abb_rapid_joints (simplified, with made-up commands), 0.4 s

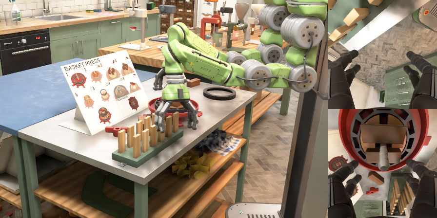R joints -14 2 63 59 127 151 -16, 546 -41 132, 12 19 -97, -88 47 -1, 100, tips 18 -58 147, 18 58 147, -18 58 147, -18 -58 147. L joints 13 -4 86 31 106 146 126, 511 358 127, -6 24 -97, -92 -40 -4, 102, tips 18 59 147, 18 -59 147, -18 -59 147, -18 59 147. Torso joints 680. Base. Camera 521 1514 630, 3 -93 -36, -100 -4 2
T_ROB_R: MoveAbsJ [-14.0,1.9,63.1,58.7,127.3,151.0,-15.8], v10, fine, tool0;
T_ROB_R: g_MoveTo 100.3;
T_ROB_R: Set_thumb [18.5,-58.2,146.6];
T_ROB_R: Set_index [18.4,58.1,146.5];
T_ROB_R: Set_middle [-18.4,57.7,146.6];
T_ROB_R: Set_ring [-18.4,-57.8,147.1];
T_ROB_L: MoveAbsJ [12.5,-4.3,85.9,30.6,105.6,146.2,126.5], v10, fine, tool0;
T_ROB_L: g_MoveTo 101.7;
T_ROB_L: Set_thumb [18.4,58.8,146.6];
T_ROB_L: Set_index [18.4,-58.8,146.7];
T_ROB_L: Set_middle [-18.4,-58.8,146.7];
T_ROB_L: Set_ring [-18.4,58.8,146.7];
Set_torso [679.7];
Set_base [0.0,0.0,0.0];

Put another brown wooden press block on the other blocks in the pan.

T_ROB_R: MoveAbsJ [-10.4,-0.4,72.2,48.4,122.2,154.2,-33.2], v150, fine, tool0;
T_ROB_R: g_MoveTo 99.9;
T_ROB_R: Set_thumb [18.5,-58.8,146.5];
T_ROB_R: Set_index [18.4,58.5,146.5];
T_ROB_R: Set_middle [-18.4,58.3,146.6];
T_ROB_R: Set_ring [-18.4,-58.2,147.0];
T_ROB_L: MoveAbsJ [7.7,-5.2,87.2,31.2,105.9,141.9,118.0], v80, fine, tool0;
T_ROB_L: Set_thumb [18.4,58.7,147.0];
T_ROB_L: Set_index [18.4,-59.2,146.7];
T_ROB_L: Set_middle [-18.4,-59.2,146.7];
T_ROB_L: Set_ring [-18.4,59.2,146.7];
Set_base [-0.1,-0.2,0.0];
